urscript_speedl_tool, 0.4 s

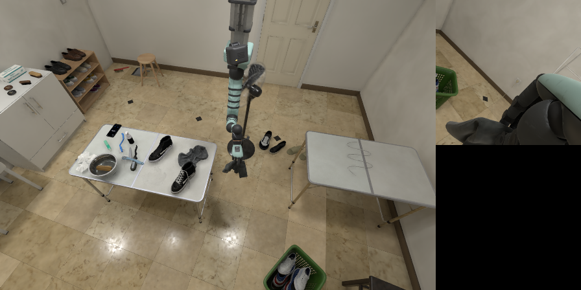R 164 1241 775, 0 98 -21, 3 -21 -98, 4, tips 15 37 125, 21 55 126, 5 55 125, -12 43 56, -28 40 51. Base. Camera 1563, 1 80 60, 100 -1 0

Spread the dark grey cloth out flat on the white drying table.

speedl(in_tool([0.000, 0.000, 0.000, 0.00, 0.00, 0.00]), a=5)
rq_move(255)
set_thumb([0.000, 0.000, 0.000])
set_index([0.000, 0.000, 0.000])
set_middle([0.000, 0.000, 0.000])
set_ring([0.000, 0.000, 0.000])
set_little([0.000, 0.000, 0.000])
set_base([-0.004, 0.321, -0.005])
